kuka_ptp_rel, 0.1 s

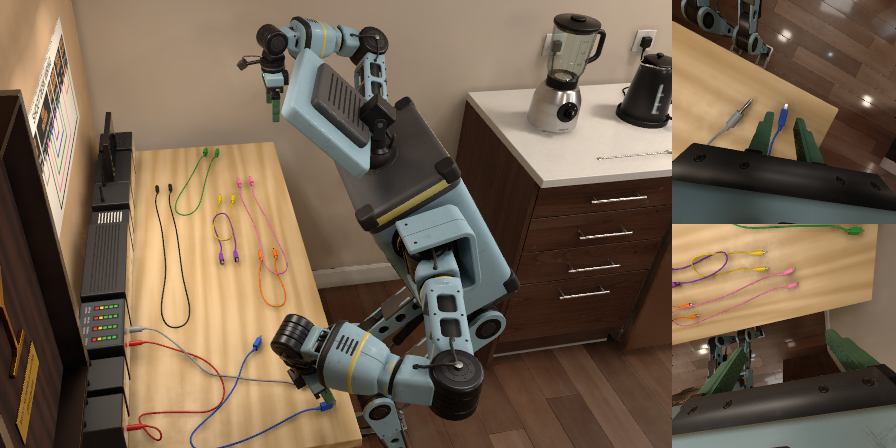R joints 62 122 -9 115 125 -98 17, 313 -475 285, 0 0 -100, 0 -100 0, 110. L joints 106 83 -75 121 105 -102 -126, 334 393 59, -34 -10 -93, -25 97 -1, 29. Torso joints 336. Base. Camera 568 1290 1184, -21 -78 -59, -97 22 5

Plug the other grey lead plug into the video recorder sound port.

L: PTP_REL {A1 0.05, A2 0.01, A3 0.06, A4 0.04, A5 0.07, A6 -0.09, A7 0.05}
